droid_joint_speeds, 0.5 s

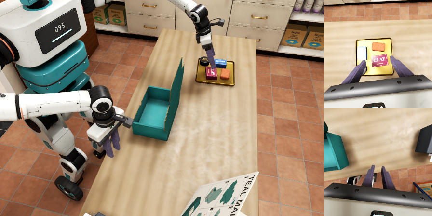R joints 105 39 -113 93 -79 77 53, 496 -207 112, 0 0 -100, -5 -100 0, 26. L joints 99 57 -112 74 -96 63 44, 605 477 99, 32 15 -93, 42 -91 0, 92. Torso joints 393. Base. Camera 904 -571 889, -34 59 -73, 87 49 -1

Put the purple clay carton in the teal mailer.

[0.00, 0.00, 0.00, 0.00, 0.00, 0.00, 0.00, 0.80, -0.03, -0.03, 0.01, -0.10, 0.02, -0.02, -0.04, 0.28, 0.000, 0.000, 0.000, 0.000]
